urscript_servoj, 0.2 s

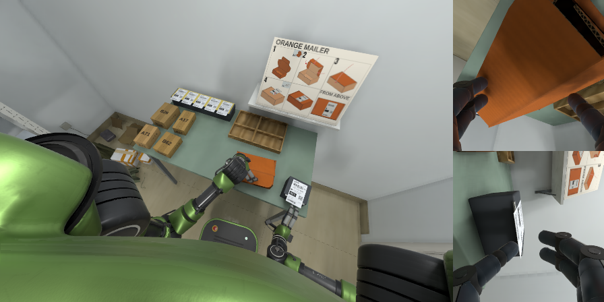R joints -79 -48 114 -50 -80 113, 300 -250 911, 95 -31 0, 0 0 100, 24, tips 0 -21 146, 12 20 147, -12 20 147. L joints -36 -11 125 -26 -73 -104, 431 -16 963, 24 -44 -87, 87 50 -1, 97, tips 0 57 146, 12 -56 147, -12 -57 147. Torso joints 690. Base. Camera 95 17 1680, 49 14 -86, 27 -96 0
servoj([-1.3865, -0.8442, 1.9971, -0.8803, -1.4048, 1.9724]) # right
rq_move(206) # right
set_thumb([0.000, -0.021, 0.146]) # right
set_index([0.012, 0.020, 0.147]) # right
set_middle([-0.012, 0.020, 0.147]) # right
servoj([-0.6333, -0.1990, 2.1740, -0.4599, -1.2727, -1.8195]) # left
rq_move(60) # left
set_thumb([0.000, 0.057, 0.146]) # left
set_index([0.012, -0.056, 0.147]) # left
set_middle([-0.012, -0.057, 0.147]) # left
set_torso([0.690])
set_base([0.000, 0.000, 0.0000])

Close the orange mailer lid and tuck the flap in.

set_thumb([0.000, -0.020, 0.145]) # right
set_index([0.012, 0.021, 0.147]) # right
set_middle([-0.012, 0.020, 0.146]) # right
servoj([-0.6736, -0.2173, 2.1579, -0.5504, -1.2248, -1.7769]) # left
rq_move(91) # left
set_thumb([0.000, 0.043, 0.147]) # left
set_index([0.012, -0.047, 0.148]) # left
set_middle([-0.012, -0.048, 0.148]) # left
